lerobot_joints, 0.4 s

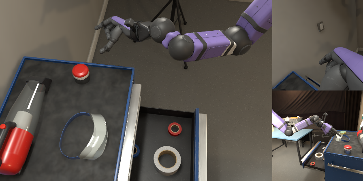R joints -34 29 91 73 -40 36, 634 164 1150, 76 31 -57, 38 -93 0, 59, tips 15 -6 122, 16 100 120, 7 37 87, -8 32 78, -19 33 71. Torso joints 418. Camera 434 792 1848, 6 -53 -85, -99 -12 0
{"j1.pos": -34.5, "j2.pos": 28.6, "j3.pos": 90.7, "j4.pos": 72.8, "j5.pos": -40.2, "j6.pos": 36.0, "grip.pos": 63, "thumb_x.pos": 15.0, "thumb_y.pos": -5.7, "thumb_z.pos": 121.9, "index_x.pos": 15.8, "index_y.pos": 100.2, "index_z.pos": 119.6, "middle_x.pos": 6.6, "middle_y.pos": 36.5, "middle_z.pos": 86.6, "ring_x.pos": -8.4, "ring_y.pos": 31.7, "ring_z.pos": 78.1, "little_x.pos": -18.6, "little_y.pos": 32.5, "little_z.pos": 70.6, "t1.pos": 418.0}

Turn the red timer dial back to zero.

{"j1.pos": -34.5, "j2.pos": 29.0, "j3.pos": 91.2, "j4.pos": 73.4, "j5.pos": -40.5, "j6.pos": 34.9, "grip.pos": 64, "thumb_x.pos": 15.0, "thumb_y.pos": -6.1, "thumb_z.pos": 121.6, "index_x.pos": 15.8, "index_y.pos": 100.3, "index_z.pos": 120.0, "middle_x.pos": 6.6, "middle_y.pos": 36.6, "middle_z.pos": 86.7, "ring_x.pos": -8.4, "ring_y.pos": 31.7, "ring_z.pos": 77.8, "little_x.pos": -18.3, "little_y.pos": 32.7, "little_z.pos": 71.0, "t1.pos": 374.4}
